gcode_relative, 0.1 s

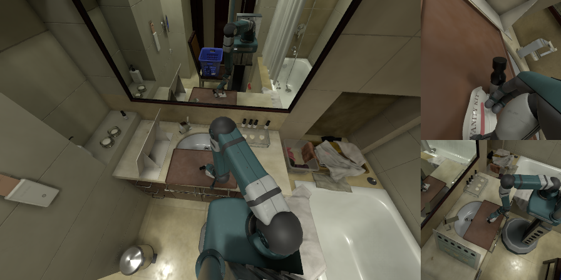R 397 224 799, 17 -12 -98, 67 74 3, 47, tips 16 13 124, 21 74 125, 4 76 125. Base. Head 8 55. Camera 8 182 1755, 57 8 -82, 14 -99 0

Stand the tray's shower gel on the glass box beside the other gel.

G91 G1 X0.0 Y0.0 Z0.0 A0.0 B0.0 C0.0 S47.2
